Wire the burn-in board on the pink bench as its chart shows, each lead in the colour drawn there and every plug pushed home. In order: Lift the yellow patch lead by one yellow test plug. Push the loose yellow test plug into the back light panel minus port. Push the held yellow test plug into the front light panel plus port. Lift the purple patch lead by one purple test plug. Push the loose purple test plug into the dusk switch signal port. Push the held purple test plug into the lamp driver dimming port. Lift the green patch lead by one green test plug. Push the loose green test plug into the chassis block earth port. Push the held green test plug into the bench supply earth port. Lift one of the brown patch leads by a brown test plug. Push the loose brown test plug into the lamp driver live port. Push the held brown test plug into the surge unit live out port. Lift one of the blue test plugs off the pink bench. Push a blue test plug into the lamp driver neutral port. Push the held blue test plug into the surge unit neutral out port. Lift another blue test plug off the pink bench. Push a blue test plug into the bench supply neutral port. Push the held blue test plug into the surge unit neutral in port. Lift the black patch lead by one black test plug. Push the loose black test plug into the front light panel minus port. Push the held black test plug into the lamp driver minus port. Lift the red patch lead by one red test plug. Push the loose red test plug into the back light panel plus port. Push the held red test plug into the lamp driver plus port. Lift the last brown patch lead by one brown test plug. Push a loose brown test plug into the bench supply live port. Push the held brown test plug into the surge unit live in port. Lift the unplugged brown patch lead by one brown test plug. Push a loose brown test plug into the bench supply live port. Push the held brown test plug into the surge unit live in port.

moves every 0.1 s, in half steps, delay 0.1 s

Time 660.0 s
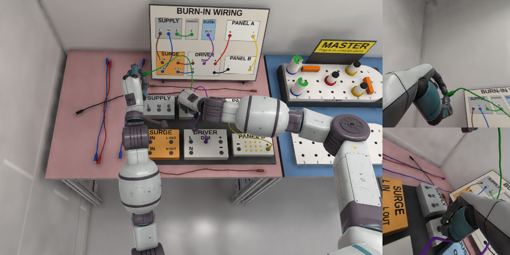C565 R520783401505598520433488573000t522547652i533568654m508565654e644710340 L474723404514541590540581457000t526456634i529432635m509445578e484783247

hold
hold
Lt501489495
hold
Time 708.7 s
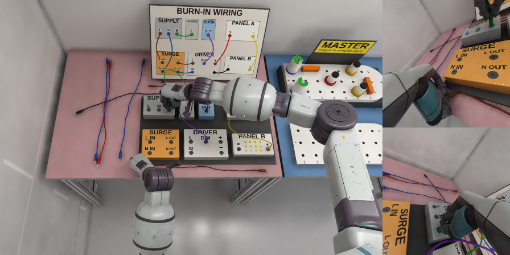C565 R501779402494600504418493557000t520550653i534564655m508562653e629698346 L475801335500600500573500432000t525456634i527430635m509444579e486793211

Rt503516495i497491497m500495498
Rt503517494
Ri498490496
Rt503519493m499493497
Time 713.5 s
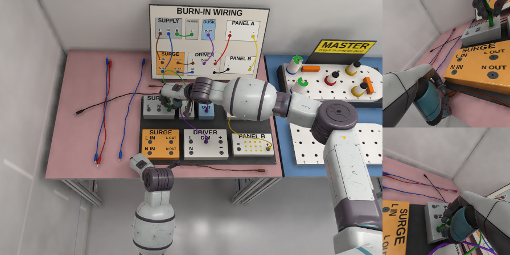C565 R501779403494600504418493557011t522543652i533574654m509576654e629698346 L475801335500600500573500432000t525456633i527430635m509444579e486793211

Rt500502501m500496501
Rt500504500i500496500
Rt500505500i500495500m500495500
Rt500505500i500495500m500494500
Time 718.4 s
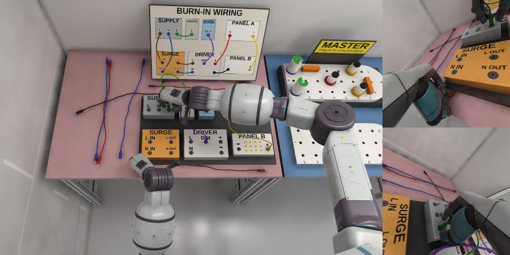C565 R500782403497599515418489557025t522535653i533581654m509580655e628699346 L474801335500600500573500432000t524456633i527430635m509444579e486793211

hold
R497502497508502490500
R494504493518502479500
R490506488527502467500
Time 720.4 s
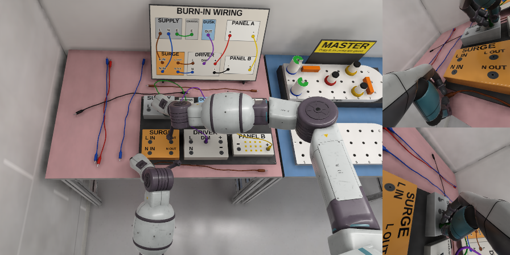C565 R500783401527588539418500557000t522548653i534570655m509565654e614697347 L475801335500600500573500432000t524456633i527430635m509444579e486793211

Ri497487495
hold
Rt502523491
hold
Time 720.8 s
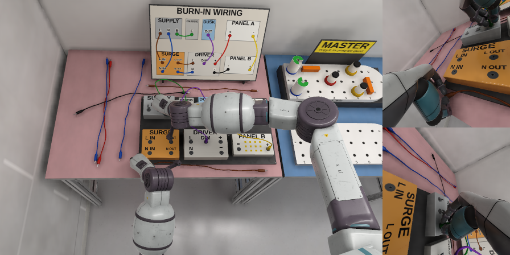C565 R500783401527588539418500557000t522548653i534571655m509564654e614697347 L475801335500600500573500432000t524456633i527430635m509444579e486793211

hold
R501508503
R501514503
R500520500
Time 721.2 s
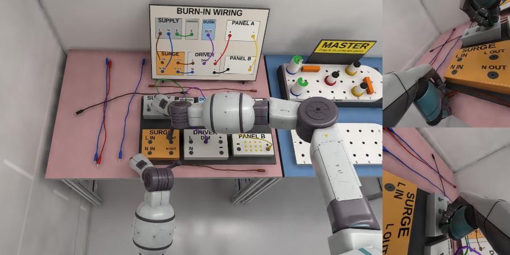C565 R500783401527588539418500557000t522548653i534570655m509563654e614697347 L475800335500600500573500432000t524456633i527430635m509444579e486793211

R502526501
hold
hold
R501524503
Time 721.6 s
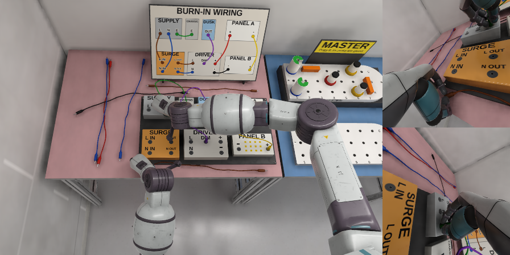C565 R499783401526588539418499557000t521548653i534570655m509563653e614698347 L475801334500600500573500432000t524456633i527430635m509444579e486792210

hold
R501520503t502515494i499494497m499498497
R503518503t501500498i500503499m500509500
R501514503t501489500i500509500m500514501 Lt500495498i501505497
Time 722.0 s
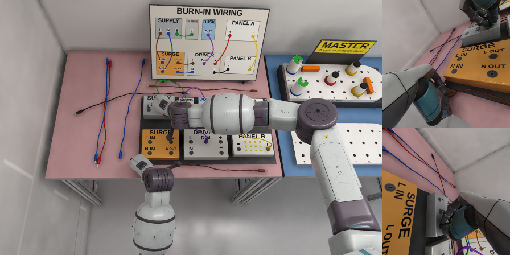C565 R499784401526588539418499557000t521548653i534570654m508564653e614698347 L475801334500600500573500432000t524456633i527430635m509444579e486793210

R502510501t501487501i500511501m501516502 Lt500494498i501506496
R502504501t501488501i501512502m500511501 Li502507496
R501498503t500495500i501513503m500504500 Lt501492497i502508495
R500498504t500499500i501512503 Lt500494498i501507496
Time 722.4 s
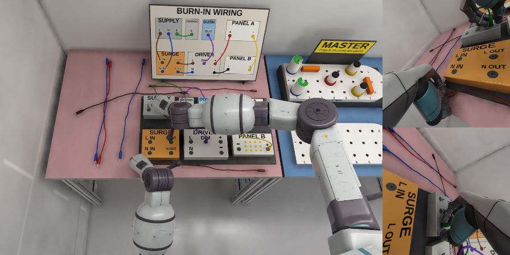C565 R500784401526588539418499557024t521535653i533577653m509581654e614698347 L475801335500600500573500432000t524456633i528430635m509444579e486793211

R499498502t500501500i501508502m500499500 Lt500497499i500504497m500500499
hold
Ri501502501
Rt500501500i501499500
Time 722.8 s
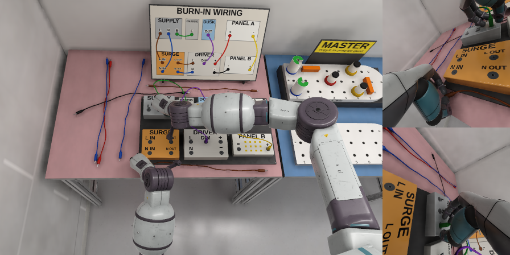C565 R500783401527588539418500557028t521535653i534586655m509580654e614697347 L475801335500600500573500432000t524456633i527430635m509444578e486793211

Ri500498500
Ri500497499
Ri500496499
hold
Ri499497499
Ri499498500
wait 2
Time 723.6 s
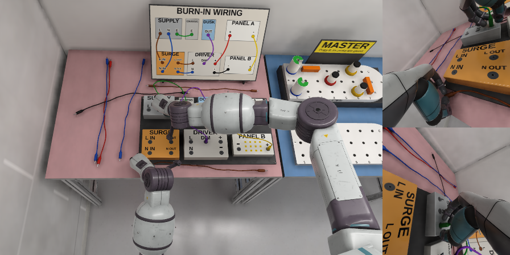C565 R500783401527588539418500557024t521536653i534580655m509580654e614697347 L475801335500600500573500432000t524456633i527430635m509444578e486793211

hold
R500502500 L501482498t500496499i501506497m500500501
L501456498e489496517
L493424502503502499500t500495498e480492531
R500500500 L479404505504504500500e473488539
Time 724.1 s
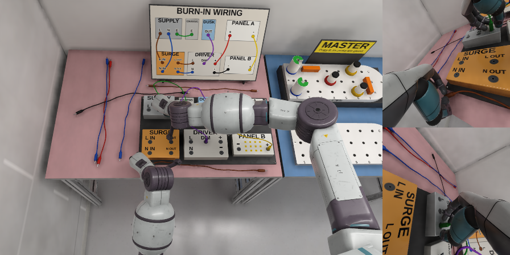C565 R500783401527588539418500557024t521536653i533580655m509580654e614697347 L475795335500600500573500432000t524456633i527430635m509444579e485792212

R496488494e497486503 L454392509511506500500t501494497i502507496e461484537
R490466486 L433390514517510500500t500495498i501506496
R483438477500502500500 L416394514520512499500t501494498i502507496
R478420466500504500500e492458505 L412396514522514498500t501493497i502509495
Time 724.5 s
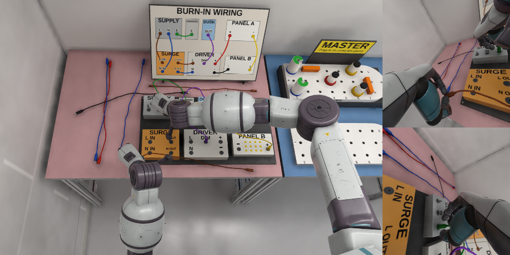C565 R499779399527588539418500557024t521536653i533580655m509580654e614695347 L465773337500600509569507428000t524456633i527430635m509444579e477789219

R469406457501506498500e476448506 L411396516522514498500t501492496i502510494
R457410444501508498500t500498500i500503500m500502500e460452504 L411398516522514498500t501490496i501511494
R439444424501510498500t500496500i500505500m500505500e436474500 L410398518522514498500t500489495i501512493
R426480411501510498500t500496500m500504500e417496495 L410398518524512498500t501489495
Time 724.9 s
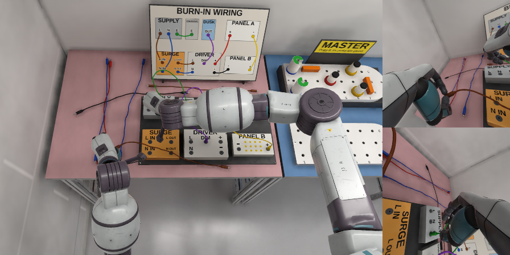C565 R492761390528588538421499561026t521535653i533582655m509581654e610686348 L447752341503597524562517423000t525455633i527430635m509444579e465784224

R419504402501508496500e404510490 L408398517524512498500
R419510402501508496500e401514485 L410400518524514498500
R426508411501508498500e407512481 L410398518524514498500
R439508424501506498500e420510481 L413396517524512498500
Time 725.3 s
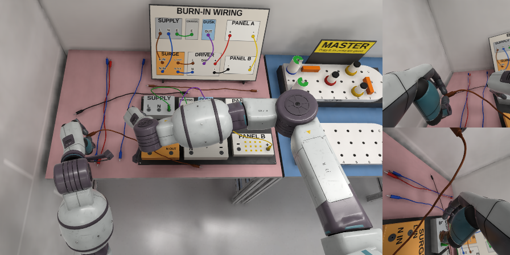C565 R475761370532587537425500566033t521531653i533585655m509585654e593687347 L429731345507592539554529421000t525455633i527430635m509444579e453777229

R456506445501504498500 L413398517524512498500
R471506464501504498500 L414402519523512500500
R487502484500502500500 L419408530523514500500
L426418543524514498500
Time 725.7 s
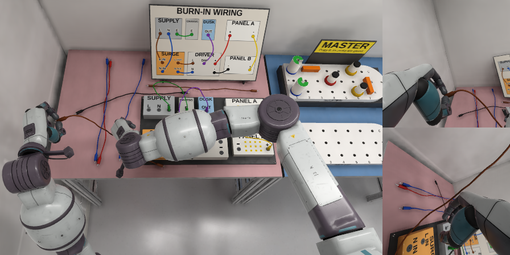C565 R467761360534587537427500568033t521531653i533585655m509585654e580688343 L411709350512585552547541422000t525455633i527430635m509444579e442767236

R502502501 L439438561524512498500
R500500500 L454456577522510499500
L468476586520510499500e509476557
L476486589517508500500e516478559
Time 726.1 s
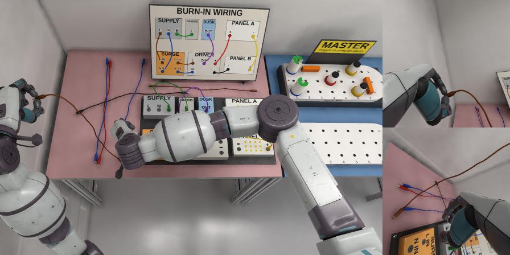C565 R467762360534587536427500568033t521531653i533585655m509585654e579689343 L400697363518576562541551424000t525455633i527430635m509444579e436758245

L481494591517508500500
L486494591517508500500
L501494584515508499500
L516492572513508500500
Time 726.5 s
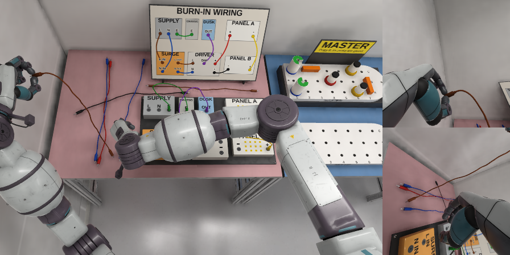C565 R467762360534587536427500568033t521531653i533585655m509585654e579689343 L396694381524569569536560428000t525455633i527430635m509444579e438752257

L533494555508508501500
L545496540504510500500
L552496528502508501500t500491496i502511493
L552494521500508500500t500495498i502507495m500500499
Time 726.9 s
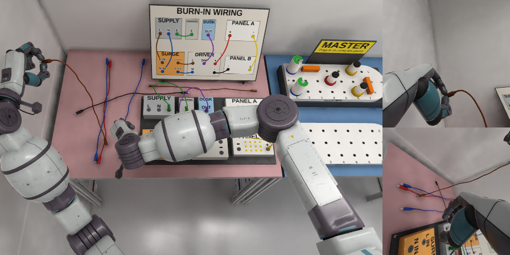C565 R467762360534587536427500568033t521531653i533585655m509585654e579689343 L403692391529565570531563429000t525455633i527430635m509444579e441749264

L553496518500508500500t500497499i501506496
L551496517501508498500e522504517
L549496516501508498500e523504517
L549494516500508500500
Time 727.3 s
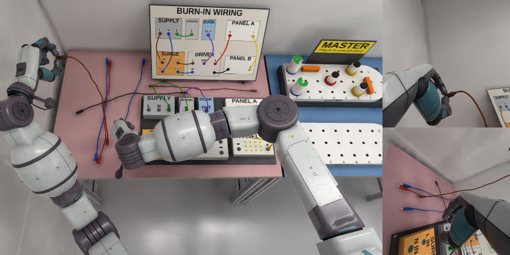C565 R467762360534587536427500568033t521531653i533585655m509585654e579689343 L413691395532565569528563427000t524456633i527430635m509444578e445750267

L546494515500506500500
L538496514500506500500
L521498508
hold
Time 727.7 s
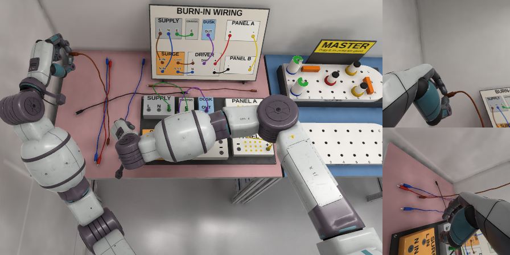C565 R467762360534587536427500568033t521531653i533585655m509585654e579689343 L422690398535565567524563426000t524456633i527430635m509444578e448750270

R500500500
hold
hold
hold
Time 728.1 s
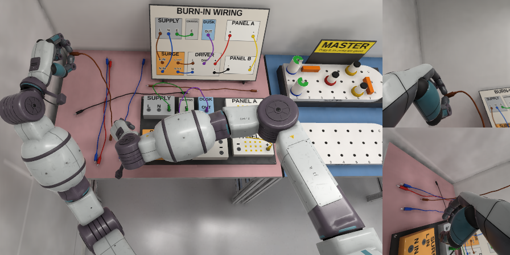C565 R467762360534587536427500568033t521531653i533585655m509585654e579689343 L422690398535565567524563426000t524456633i527430635m509444578e448750270

R500498500
hold
R500498500
hold
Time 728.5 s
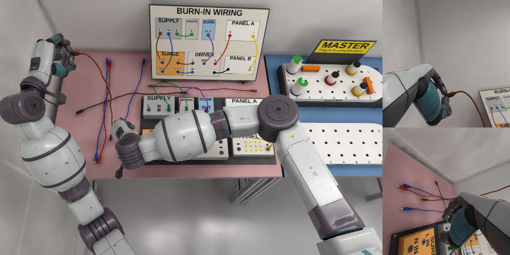C565 R467761360534587536427500568033t521531653i533585655m509585654e579688343 L422690398535565567524563426000t524456633i527430635m509444578e448750270

hold
hold
hold
hold
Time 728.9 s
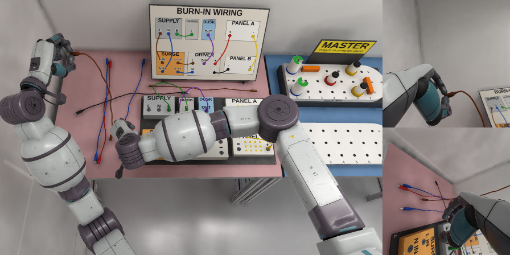C565 R467761360534587536427500568033t521531653i533585655m509585654e579688343 L422690398535565567524563426000t524456633i527430635m509444578e448750270

hold
hold
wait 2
R483506494497496503500
R463512484493492508500
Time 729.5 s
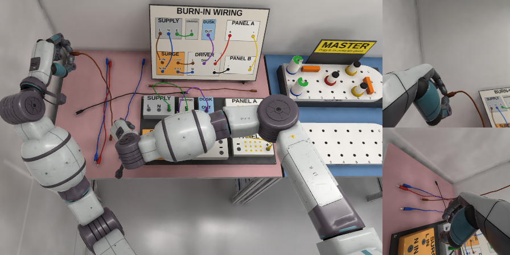C565 R467761360533587536427500568033t521531653i533585655m509585654e579688343 L422690398535565567524563426000t524456633i527430635m509444578e448750270

R438522471487488512500e477524492
R419526466483482517500e471530487
R403536468478476520500e472542483 L500500500
R401542485476472525500e479552482
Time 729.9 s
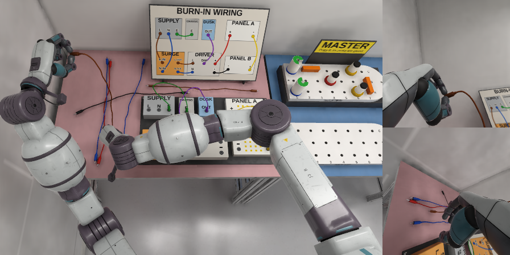C565 R453766354522593530420500560033t521531653i533585655m509585654e575693341 L422690398535565567524563426000t524456633i527430635m509444578e448750270

R426550528475472527500e502554490
R458552572478476526500e520550497
R485556586482482519500
R496558569488488515500
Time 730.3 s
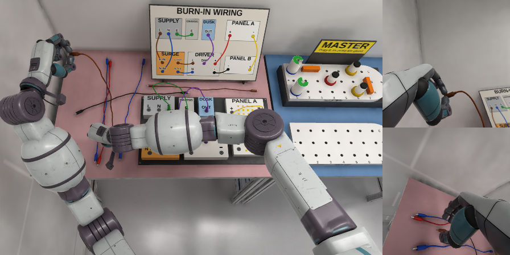C565 R438777360504599517411496546033t521531653i533585655m509585654e573702338 L422690398535565567524563426000t524456633i527430635m509444578e448750270

R501562543495494509500
R503558527
R501550515
R502542511e496518494
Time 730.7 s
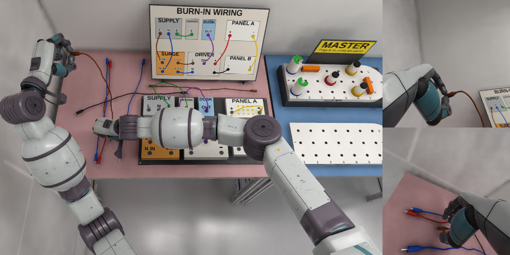C565 R438788369499599513410494542033t521531653i533585655m509585654e574710337 L422690398535565567524563426000t524456633i527430635m509444578e448750270

R504524508
hold
hold
R500500500
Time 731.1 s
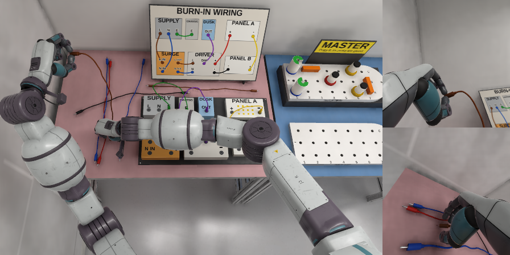C565 R439793370499599513410493542033t521531653i533585655m509585654e573713336 L422690398535565567524563426000t524456633i527430635m509444578e448750270

hold
hold
hold
R498504499
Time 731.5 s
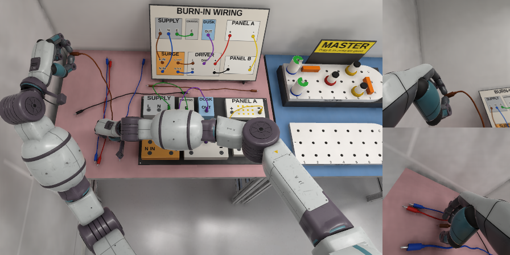C565 R439793370499599513410493542033t521531653i533585655m509585654e573713336 L422690398535565567524563426000t524456633i527430635m509444578e448750270

R496508499t500502500i500498500m500499500
R497508497t500506500i500495500m500496500
Rt500505500i500495500m500496500
Rt500504500i500494500m500496500
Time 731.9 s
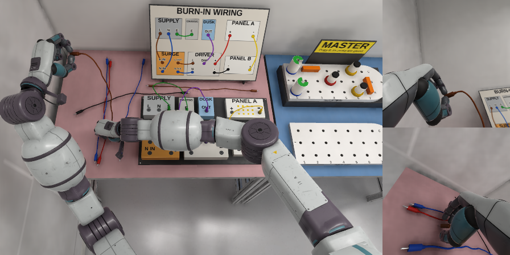C565 R438794369499599513410493542027t521535653i534582655m509582654e572713335 L422690398535565567524563426000t524456633i527430635m509444578e448750270

Rt500503500i500494500m500496500
Rt500503500i500494500m500496500
Rt500503500i500494500m500496500
Rt500504500i500494500m500496500
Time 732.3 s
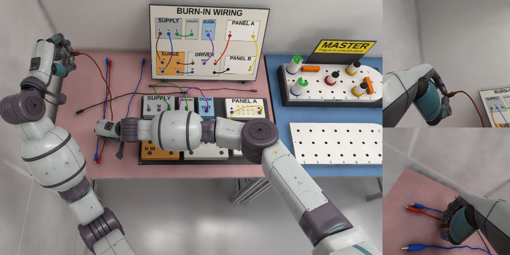C565 R438794369499599513410493542016t522539653i534574655m509577654e573713335 L422690398535565567524563426000t524456633i527430635m509444578e448750270

Rt500504500i500494500m500496500
Rt500504500i500494499m500495500
Rt500504500i500494499m500495500
Rt499504500m500495500
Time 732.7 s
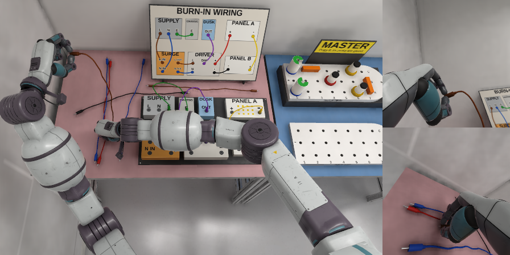C565 R438794369499599513410493542006t522543653i534567655m509572654e573713335 L422690398535565567524563426000t524456633i527430635m509444578e448750270

Rt500502499i499500500m500500499
Rt500506498i499500499m500499498
Rt501509497i499498499m500497498
hold
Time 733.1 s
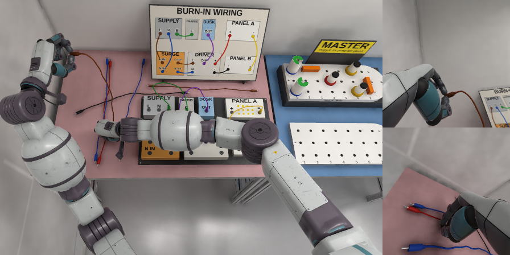C565 R438794369499599513410493542004t522545653i533566654m509572654e573713335 L422690398535565567524563426000t524456633i527430635m509444578e448750270

Ri500496499m500495499
Rm499495498
Rt500508498m499495498
hold
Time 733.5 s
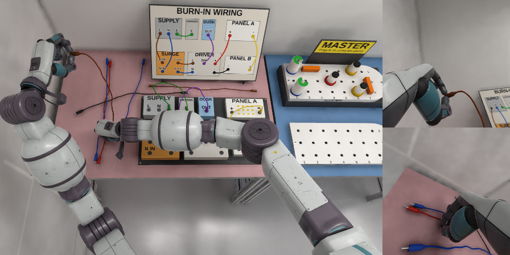C565 R438794369499599513410493542002t522545653i534564654m509571654e573713335 L422690398535565567524563426000t524456633i527430635m509444578e448750270

hold
R500480500503500499500
R500456500506500496500
R505422498512502492500
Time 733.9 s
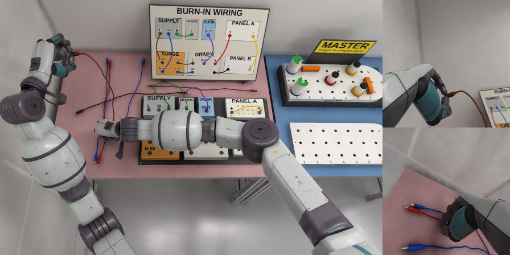C565 R438792369499599514410493542000t522546653i533563654m509571654e573713336 L422690398535565567524563426000t524456633i527430635m509444578e448750270

R518404492515504488500m500494498e509432522 L503500497
R550404485520506486500e534426530 L516506487502498501500
R586422476523506483500e558432532 L532510471504496500500
R617456473523504483500e580454532 L559520451508492501500
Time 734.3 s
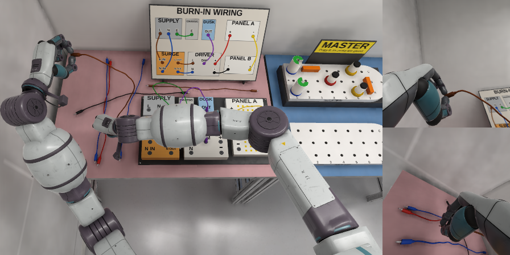C565 R445773368507596526410495544000t523546653i534563654m509570654e576701340 L424690396535564568524564427000t524456633i527430635m509444578e449751269

R631484469521504484500e590470529 L579524436513490500500t500495498m500500501
R637502470519506484500e590480523 L595534427515488501500t501494498i502507496
R637506470517506483500e587482517 L603540423515486499500t501493497i502509495
R634504471517504483500e584480514 L606550426517484500500t501492497i502510494e581592402
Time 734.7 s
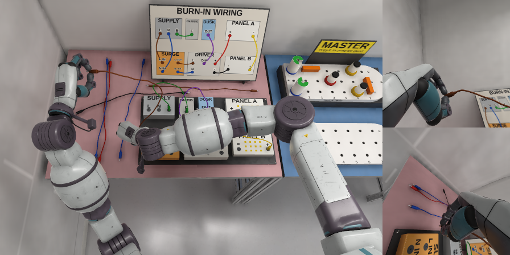C565 R471770362517590540411496546000t523546653i534563654m509570654e594694346 L440696383529558576530570435000t525456633i528430635m509444579e460767259

R634506471517504483500e582482509 L609562436517484500500t501491496i502511493e551582374
R629508473516506485500t498508498e577486505 L608574450517486500500t501489495i502512492e530566362
R620510481516506487500e574488502 L608578461517488500500e533552369
R608516495510504489500e571494499 L599582475515490499500e539542389
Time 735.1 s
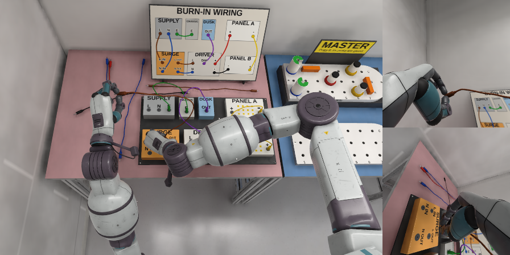C565 R498770357526583550413498548000t523546653i533563654m509570654e612691348 L461708371520549585537577448000t525455633i527430635m509444579e473784237

R595522509507502492500e567498497 L587576485513490500500e545532414
R579524523504502495500e563498496 L563558496510492502500e537522441
R566524524501502496500 L543540499506496500500t501493497i502509494m500500499e524512464
R549520522 L520520499t500497499i501505497e509504482
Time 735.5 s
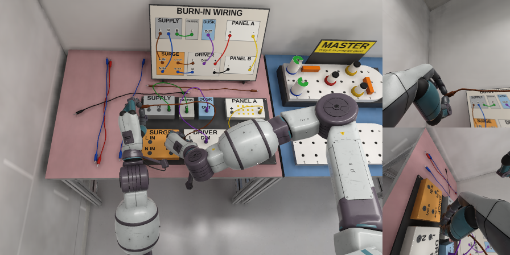C565 R517774360530579553413499549000t523546653i533563654m509570654e626691347 L476721369513541590540581457000t525455633i527430635m509444579e482791218

R536516518 Le501502492
R519510511
R508506503 L499502502
hold
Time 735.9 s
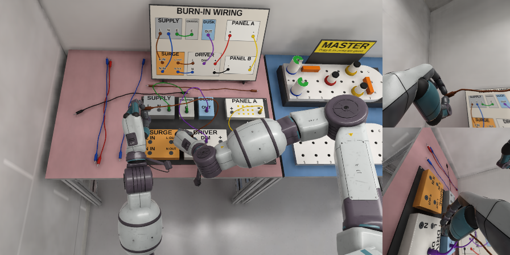C565 R523777362531579553413500550000t523546653i533563654m509570654e634691346 L478723368513541590540581457000t525456633i527430635m509444578e484791216

hold
Rt497508497i499500500m500494497
hold
L500500500502500501500
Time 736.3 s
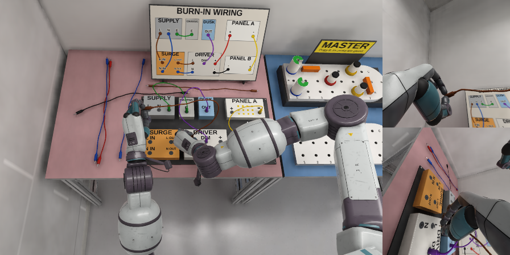C565 R523777362531579553413500550000t523546653i533564654m509570654e634691346 L478723369514541590540581457000t525456633i527430635m509444578e484791216

hold
hold
hold
hold
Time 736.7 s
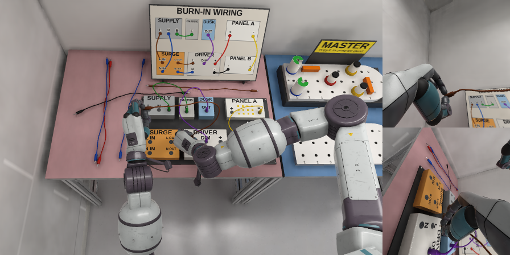C565 R523777362531579553413500550000t522546653i533564654m509570654e634691346 L478723369513540591540581458000t525456633i527430635m509444578e484792216

R500502500498500499500
R500510500486500497500
R498518499476500495500
R497518501476500495500
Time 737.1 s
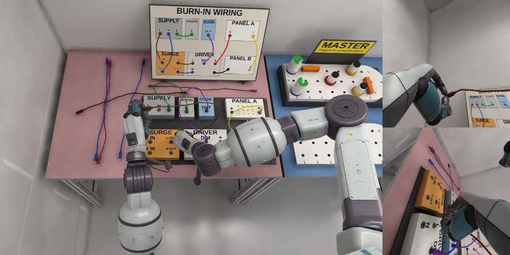C565 R523778362532581548413504550000t522546653i533564654m509570654e634691346 L478723369513540591540581458000t525456633i527430635m509444578e484792216

R499516504482500498500
R500514506490500498500
R501510509
R500510504
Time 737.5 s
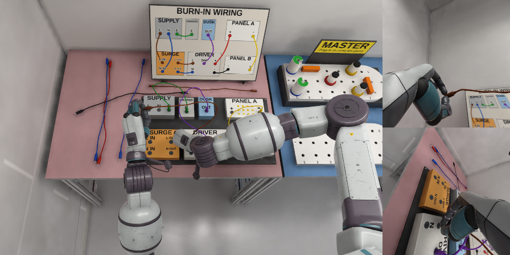C565 R523782363534585539414512549000t522546653i533564654m509570654e634691346 L478723369513540591540581458000t525456633i527430635m509444578e484791216

R500510500499500502500
R501510498t496508497i501500500
hold
hold
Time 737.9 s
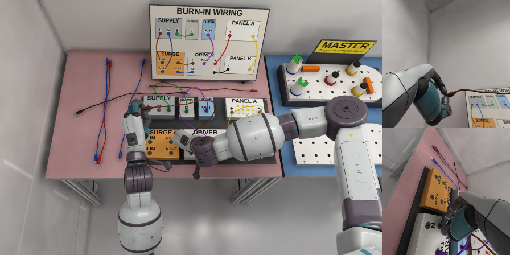C565 R523783363533586539413511549000t522546653i533563654m509570654e634692346 L478723369513540591540581458000t525456633i527430635m509444578e484791216

R500502500
hold
Rt498508497i499497499m500495498
hold
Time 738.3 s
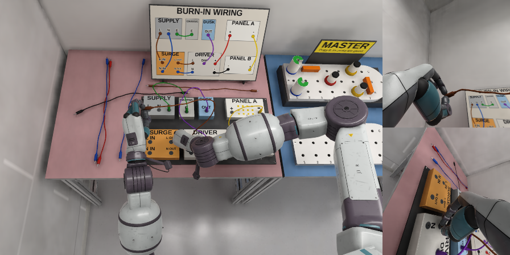C565 R523783363533586539413511549001t521546653i534563654m509570654e634692346 L478723369513540591540581458000t525456633i527430635m509444578e484791216

hold
Rt498507498i500500501m499496498
Rt498506499i500501501m499496499
Ri500501500
